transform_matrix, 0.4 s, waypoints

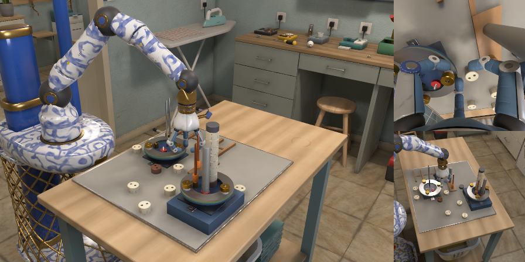R 514 181 891, -1 -1 -100, 64 -76 0, 36, tips 0 -26 132, 22 13 132, -23 13 132. Base. Camera 1228 -717 1538, -53 72 -45, 80 60 1
matrix: 0.764 0.645 -0.008 0.514 0.645 -0.765 -0.011 0.181 -0.014 0.003 -1.000 0.891; gripper: 0.036; thumb: 0.000 -0.026 0.132; index: 0.022 0.013 0.132; middle: -0.023 0.013 0.132
base: 0.000 0.000 0.000

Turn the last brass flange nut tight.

matrix: 0.765 0.644 -0.007 0.489 0.644 -0.765 -0.003 0.173 -0.007 -0.002 -1.000 0.891; gripper: 0.035; thumb: 0.000 -0.026 0.133; index: 0.022 0.013 0.133; middle: -0.022 0.014 0.132
